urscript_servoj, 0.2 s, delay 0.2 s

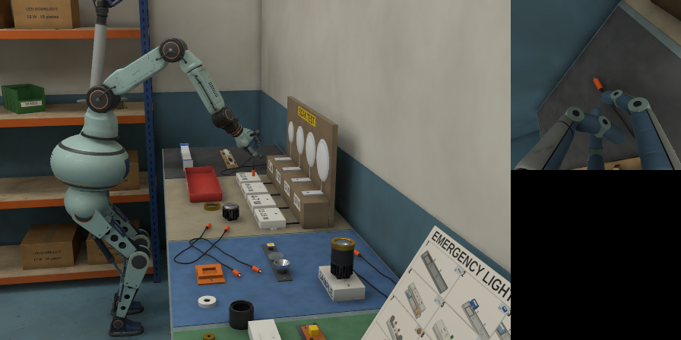R joints 17 42 99 114 27 42, 637 -105 63, 68 19 -70, -68 -19 -71, 26, tips 0 28 102, 15 9 147, -15 9 147. Torso joints 251. Base. Camera 150 -2482 673, 18 94 -27, 98 -19 0
servoj([0.2954, 0.7401, 1.7310, 1.9835, 0.4673, 0.7270])
rq_move(208)
set_thumb([0.000, 0.028, 0.102])
set_index([0.015, 0.009, 0.147])
set_middle([-0.015, 0.009, 0.147])
set_torso([0.251])
set_base([0.000, 0.000, 0.0000])

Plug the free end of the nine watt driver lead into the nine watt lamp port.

servoj([0.2447, 0.8325, 1.6351, 2.1218, 0.4105, 0.6773])
set_index([0.015, 0.010, 0.147])
set_base([0.000, 0.000, 0.0004])
